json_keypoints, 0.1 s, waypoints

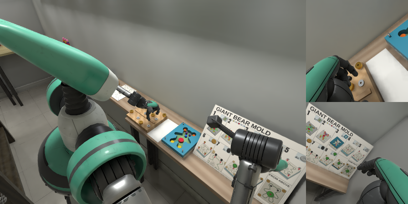R 338 -400 369, 0 0 -100, 100 0 0, 96, tips 15 -12 123, 21 106 124, 4 106 125, -13 107 122, -28 104 102. L 412 199 100, 7 2 -100, -98 -16 -7, 37, tips 15 -11 124, 15 -83 126, 7 -44 74, -10 -41 65, -21 -39 59. Base. Camera -12 -479 810, 42 68 -60, 83 -55 -3
{"right": {"points": [338.2, -400.6, 489.4, 280.3, -400.5, 369.4, 396.3, -400.4, 369.5], "thumb": [14.9, -12.0, 123.1], "index": [21.1, 105.6, 124.2], "middle": [3.9, 106.3, 125.3], "ring": [-12.5, 106.7, 121.6], "little": [-28.2, 104.4, 102.2]}, "left": {"points": [404.3, 196.5, 219.4, 383.9, 194.8, 97.7, 440.4, 204.2, 101.7], "thumb": [15.2, -10.8, 124.3], "index": [15.3, -82.8, 125.6], "middle": [6.6, -43.7, 73.9], "ring": [-10.0, -40.7, 65.4], "little": [-21.4, -38.7, 59.3]}, "base": [0.0, 0.0, 0.000]}

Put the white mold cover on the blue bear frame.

{"right": {"points": [338.0, -400.9, 489.5, 280.2, -400.9, 369.4, 396.2, -400.8, 369.6]}, "left": {"points": [398.4, 253.8, 218.6, 382.1, 254.5, 96.2, 439.1, 263.6, 102.5], "thumb": [15.1, -11.1, 124.3], "index": [15.3, -82.6, 125.6], "middle": [6.6, -43.8, 74.0], "ring": [-10.1, -40.7, 65.1], "little": [-20.9, -38.7, 58.4]}, "base": [0.1, -0.1, 0.000]}
